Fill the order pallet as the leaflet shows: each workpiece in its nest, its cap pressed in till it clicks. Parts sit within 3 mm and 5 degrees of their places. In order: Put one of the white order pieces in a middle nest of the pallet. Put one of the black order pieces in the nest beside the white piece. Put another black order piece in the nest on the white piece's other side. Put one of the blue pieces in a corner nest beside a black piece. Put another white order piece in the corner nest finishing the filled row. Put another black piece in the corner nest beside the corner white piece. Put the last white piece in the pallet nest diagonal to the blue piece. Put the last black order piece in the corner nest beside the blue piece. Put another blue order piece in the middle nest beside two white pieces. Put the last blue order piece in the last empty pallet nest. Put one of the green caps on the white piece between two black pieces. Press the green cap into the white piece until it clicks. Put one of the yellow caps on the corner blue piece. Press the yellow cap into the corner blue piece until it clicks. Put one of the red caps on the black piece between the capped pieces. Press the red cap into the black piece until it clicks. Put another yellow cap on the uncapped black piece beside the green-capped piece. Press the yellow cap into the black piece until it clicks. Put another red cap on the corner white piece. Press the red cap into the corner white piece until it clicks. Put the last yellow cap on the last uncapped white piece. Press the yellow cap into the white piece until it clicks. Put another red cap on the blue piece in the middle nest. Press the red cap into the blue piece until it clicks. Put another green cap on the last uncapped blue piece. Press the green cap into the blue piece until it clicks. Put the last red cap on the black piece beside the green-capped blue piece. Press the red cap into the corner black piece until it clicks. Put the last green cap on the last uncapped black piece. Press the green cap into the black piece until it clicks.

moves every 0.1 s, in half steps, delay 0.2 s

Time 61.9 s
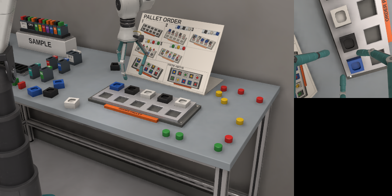C527 R477646599499600501402500480073t500457699i538521700m463521699e513515542

R410496621500488498500
R426496629500486498500e461680583
R449496636500486500500e449648588
R469498642502486498500
R493500646502486498500
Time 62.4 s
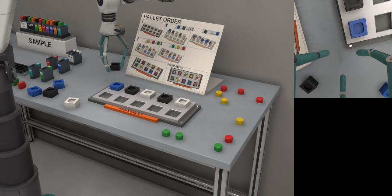C527 R456646625499600500404499471073t500457699i538521700m463521699e510559559

R507502645502486498500
R519514642500486498500
R522528632500488498500
R516544600502488498500
R511550561502488498500
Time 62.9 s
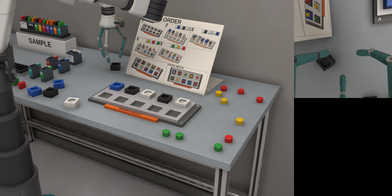C527 R456648654499600499408499462073t500457699i538521700m463521699e497574578

R506540525
hold
R500506500
R498500498
hold
